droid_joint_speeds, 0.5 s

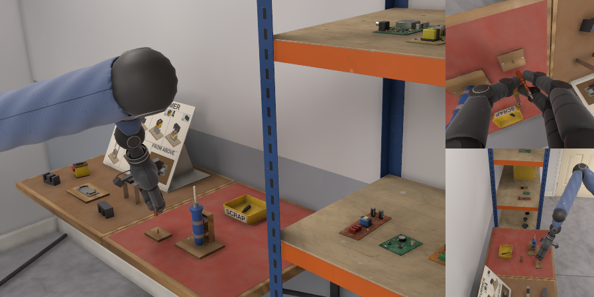R joints 114 47 -120 133 -55 -11 88, 635 -152 96, 29 24 -93, 8 96 27, 0, tips 0 -10 176, 15 14 179, -15 6 176. Torso joints 582. Base. Camera 91 -1566 800, 45 83 -34, 86 -50 -7

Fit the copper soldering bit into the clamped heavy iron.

[0.06, 0.02, 0.04, 0.01, -0.05, 0.08, 0.02, 1.00, 0.000, 0.000, 0.000, 0.000, 0.000, 0.000, 0.000, 0.000, 0.000, 0.001, 0.000, 0.000, 0.000]
